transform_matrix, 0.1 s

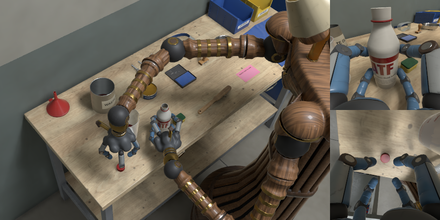R 723 157 116, 0 -1 -100, -97 -24 0, 64, tips 0 -42 179, 42 0 179, 0 42 179, -42 0 179. L 542 -60 88, 19 -97 -14, -71 -24 67, 83, tips 0 53 178, 51 -10 177, 6 -50 177, -51 7 178. Camera 582 1082 1624, -2 -62 -78, -100 -6 7
right matrix: 0.239 -0.971 -0.002 0.723 -0.971 -0.239 -0.007 0.157 0.006 0.004 -1.000 0.116; gripper: 0.064; thumb: 0.000 -0.042 0.179; index: 0.042 0.000 0.179; middle: 0.000 0.042 0.179; ring: -0.042 0.000 0.179
left matrix: 0.679 -0.709 0.191 0.542 0.028 -0.235 -0.972 -0.060 0.733 0.665 -0.140 0.088; gripper: 0.083; thumb: 0.000 0.053 0.178; index: 0.051 -0.010 0.177; middle: 0.006 -0.050 0.177; ring: -0.051 0.007 0.178

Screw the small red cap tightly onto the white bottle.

right matrix: 0.238 -0.971 -0.002 0.723 -0.971 -0.238 -0.007 0.156 0.006 0.004 -1.000 0.116
left matrix: 0.679 -0.709 0.191 0.542 0.028 -0.236 -0.971 -0.060 0.733 0.665 -0.140 0.088; gripper: 0.068; thumb: 0.000 0.035 0.172; index: 0.027 0.007 0.169; middle: -0.005 -0.026 0.169; ring: -0.028 -0.007 0.170
